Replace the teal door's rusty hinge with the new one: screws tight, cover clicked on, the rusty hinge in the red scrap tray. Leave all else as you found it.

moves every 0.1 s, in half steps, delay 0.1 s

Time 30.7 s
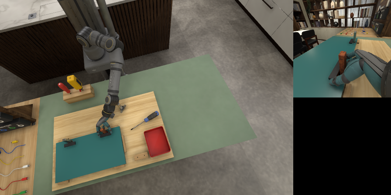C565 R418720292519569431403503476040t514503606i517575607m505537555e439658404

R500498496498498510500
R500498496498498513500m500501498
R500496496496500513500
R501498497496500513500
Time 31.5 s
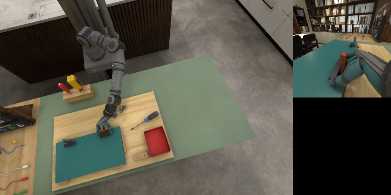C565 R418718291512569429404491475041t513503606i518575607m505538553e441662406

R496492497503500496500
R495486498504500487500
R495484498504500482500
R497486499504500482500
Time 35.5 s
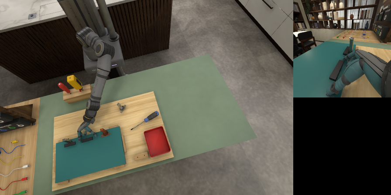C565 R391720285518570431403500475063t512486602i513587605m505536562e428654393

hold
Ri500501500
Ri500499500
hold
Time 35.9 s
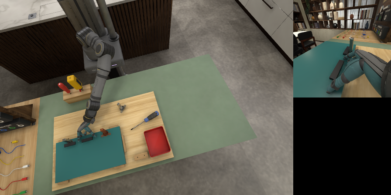C565 R391720285518570431403500475061t513489603i513589604m505536562e428654393

hold
hold
hold
R498482505i499504498
R497460511i499505498
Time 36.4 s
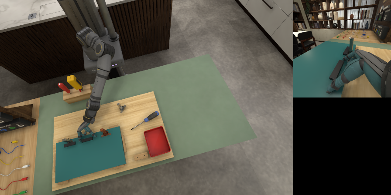C565 R391720285518570431403500475059t513489603i513586605m505536562e428654393

R494436523i500504498
R491426534
R490430537i500502499
R490444532
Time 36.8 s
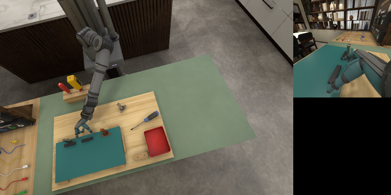C565 R390708290518569430403500475059t513489603i513586605m505536562e428645397

R492466520i500503499
hold
R497494504
hold
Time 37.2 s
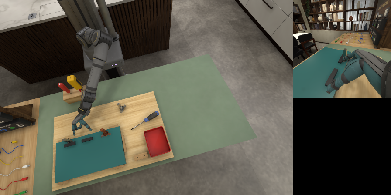C565 R389705291518570431403500475060t513489603i513588604m505536562e428641399

hold
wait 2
Ri501501500m500500504
Ri502501500m499504519
Ri504501500m498524537
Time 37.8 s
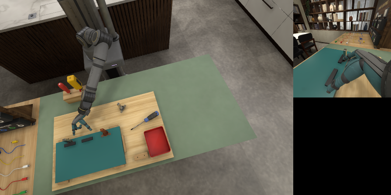C565 R389705292518570431403500475060t513489603i514589604m504536569e428641400

Ri504501500m499546537
Ri502500500m500544523
Ri501500500m499532506
Rm500516500
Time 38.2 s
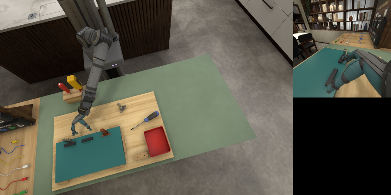C565 R389705292518570431403500475080t513489603i517589604m504582606e428641400

hold
R498500501501500502500t500503501i500494501m500496500
R495496512513498507500t500505501i500492501m500495500e488480502
R489492526527494513500m500495500
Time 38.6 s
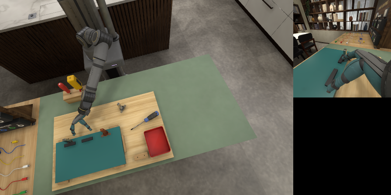C565 R389705292518571431403500475080t513492604i517583605m504585605e428641400

R481486546548490522500t500505501m500496500
R476482562564486532500t500504501i500498500m500499500
R474480575577484539500t500509501i500495501m500497500
R472478580582484540500t500501500i500499500m500499500e476466510
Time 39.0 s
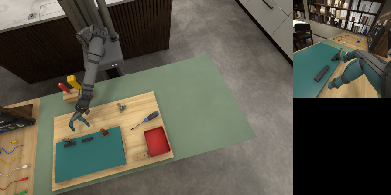C565 R386704301509589455405494468070t513498605i517579605m504582605e422631401

R471480583585484541500t500504500i500497500m500498500e496490505
R473482582588482542500t500498499i501503500e506506499
R475484581589482541500e515520494
R475486581589482541500e518528491
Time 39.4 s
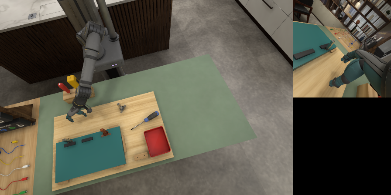C565 R381701315489599499411490456068t513499605i518580606m504580605e422630402

R476488583587484540500e517528489
R476490583587484540500
R476490578581484539500
R476492571575486535500
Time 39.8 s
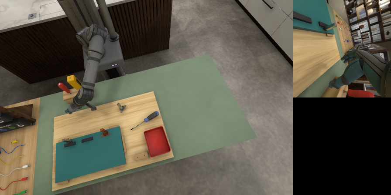C565 R376699329467586540417494444070t513498604i518581606m504580605e424635401

R481494558560488529500e523534497
R487496543545492521500e522530500
R491498525527494513500
hold
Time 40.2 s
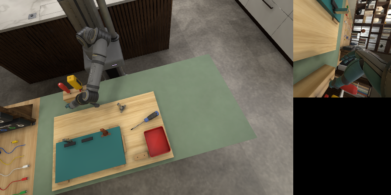C565 R373698337454566559421500439070t513498604i518581606m504580605e428639400

hold
hold
hold
R489510513
R480520526
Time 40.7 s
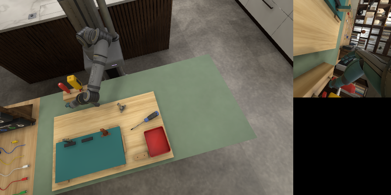C565 R373698338453564560422500438070t513498604i518581606m504580605e428639400

R470528545
R465528554
R469522552
R478512543
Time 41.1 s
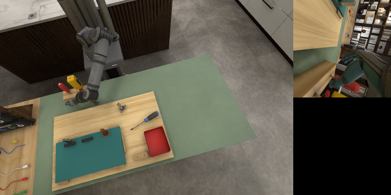C565 R369702344453564560422500438070t513498604i518581606m504580605e430638404

R485504532
R490500523
R492500520
R493500517t499499500
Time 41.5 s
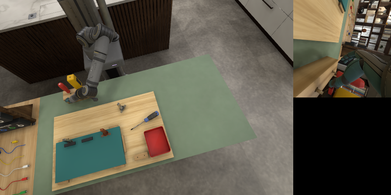C565 R366703350453564560421500438069t513499604i518581606m504580605e431636406

hold
hold
hold
hold
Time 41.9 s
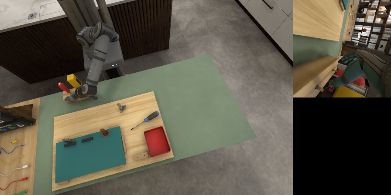C565 R366703351453565560421500438069t514499605i518581606m504580605e431636407

hold
Rt498498500
R501498493
R509496475t498497500
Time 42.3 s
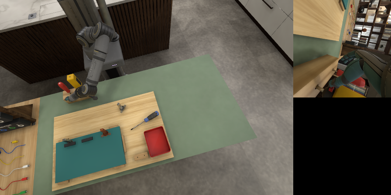C565 R366703351453565560421500438069t514499605i518581606m504580605e431636407

R521480453
R536454431498500501500e483506473
R537424438494504497500t500501500
R530394462487506493500
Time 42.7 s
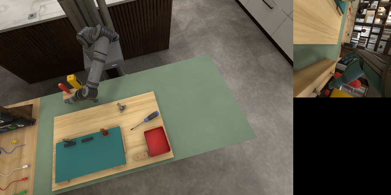C565 R370697343453565560421500438071t512497605i518581606m504580605e429637404

R517372493478510489500
R505356518475512486500
R498358535467516484500e465414575
R493372551459518478500
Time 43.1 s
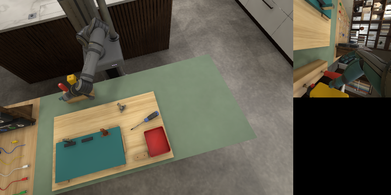C565 R373677343461575553418497443070t512498605i518581606m504580605e425626410

R491398565448524473500
R489424578440528468500
R488456585434532465500
R486486586436532464500e480468639
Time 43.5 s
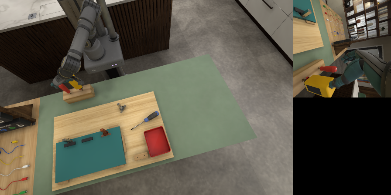C565 R372663353480593531411495456070t512498605i518581606m504580605e417613429

R489510578442528467500
R492522563452524473500
R495528543466516482500
R495530525478510489500
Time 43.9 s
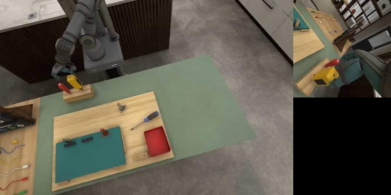C565 R372666363498600505405499469070t512498605i518581606m504580605e419613446

R497528511
hold
hold
hold
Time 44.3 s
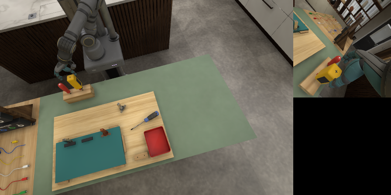C565 R371669364500600501404500471070t512498605i518581606m504580605e420614448

hold
R501518502499504498500t501501500i500499500m500497500
R502536504497508499500t501504500i500497500m500495500
R502554504i500497500m500495500
R501564502497506499500t500503500i500497500m500495500
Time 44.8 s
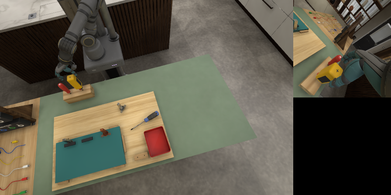C565 R372672365500600500404500473065t513500605i518579606m504577605e421614448

R500560500t500503500i500497500
R500550500t500503500i500497500
R497532499t500503500i500497500
Rt500503500i500497500
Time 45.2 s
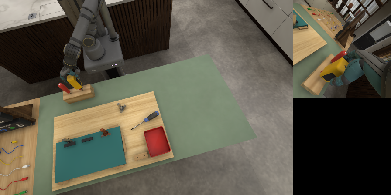C565 R372682365501600499403500475057t513504605i518575606m504573605e421614446

Rt500506500i500497500m500497500
R499502498t500500499i500500499m500498500
Rt500503500i500497500m500495500
Rt500504500i500496500m500495500
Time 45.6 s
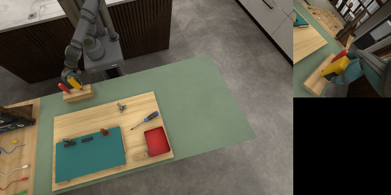C565 R372683365501600499403500475052t513507604i518573605m504571605e421614446

Ri500495500m500495500
Rt500504500i500495500m500495500
Rt500504500i500495500m500495500
Rt500504500i500495500m500495500
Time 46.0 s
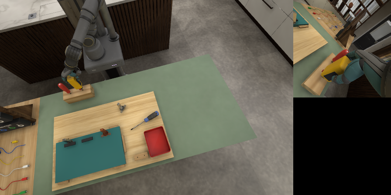C565 R372683365501600499403500475042t513511605i518567605m504565605e421614446

Rt500499500i500495500m499500500
Ri500495500
Rt500507499i500496499m500497499
Rt501521496i499489498m501492498
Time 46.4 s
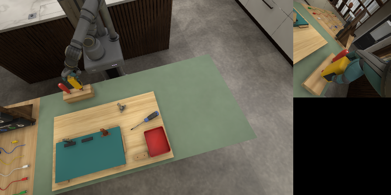C565 R372683365501600499403500475039t513512605i518563605m503563605e421614446

Rt502532491i499483495m501489497
R499498498t503533490i499480495m500488497
R499492498t503533490i499479494m500487496
R499482498
R499464498
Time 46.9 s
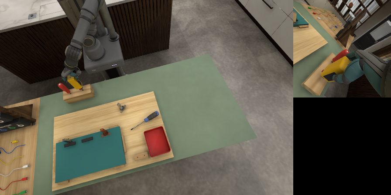C565 R372683365501600499403500475036t513514604i517562605m503563605e421614446

R499448498t503533489
R497436499
R499426498
R499426498
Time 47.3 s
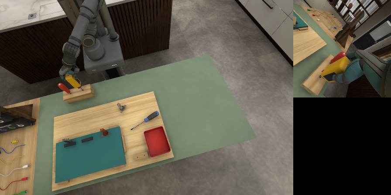C565 R372675365501600499403500475036t513514604i517562605m503563605e420614448

R499428498
R499442498
R499456498
R499472498
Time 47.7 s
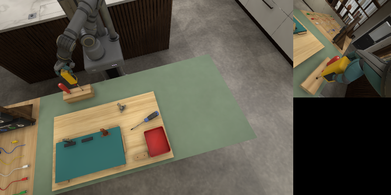C565 R372665365501600499403500475036t513514604i517562605m503563605e420614450

hold
hold
hold
hold
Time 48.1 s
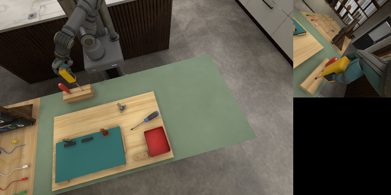C565 R372662365501600499403500475036t513514604i517562605m503563605e419614450

R504478498500494500500
R515456494500486500500
R540430486500464500500
R568416475500442500500e478494532
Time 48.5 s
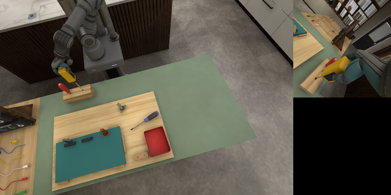C565 R373659365501600499404500471036t513514604i517562605m503563605e419614451

R587416454500422500500e463486524
R594426435501412502500e451476505
R593444411501410502500
R591464389502410499500t502533489
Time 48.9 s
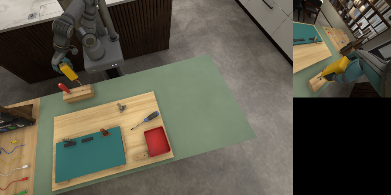C565 R386647358501600500423500437036t513514604i517562605m503563605e412611453

R587482373502414499500
R582496364502418499500
R578502364499426498500
R573504367498432496500e337502348
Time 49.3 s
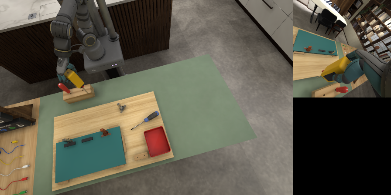C565 R400644340499600502458502409036t513514604i517562605m503563605e395604438

R571510368495438496500
R571520364498442496500
R571534356499446498500
R571544355500450500500
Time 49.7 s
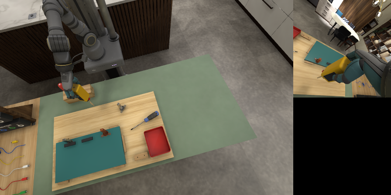C565 R412646317500600501495501400036t513514604i517562605m503563605e376611412

R568548358500452500500
R564552367498456501500
R551560394498464501500
R537572424498474501500
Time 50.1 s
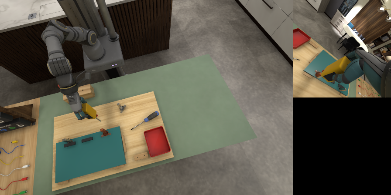C565 R421652298500600502517502401036t513514604i517562605m503563605e383628390

R521580458t501532489i501479494
R509584479
R503574492
R500558500e471506497
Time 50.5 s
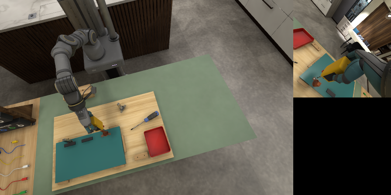C565 R425665291499600501525501403036t512514604i519562605m504563605e384633385

R498540501e478504498
R498526501
R498516501
Rt504533490i498480494
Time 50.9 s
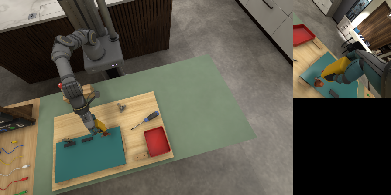C565 R425672291499600501525501403036t511514604i519562605m504563605e382634385

hold
hold
hold
R500496500t505533489m500487496
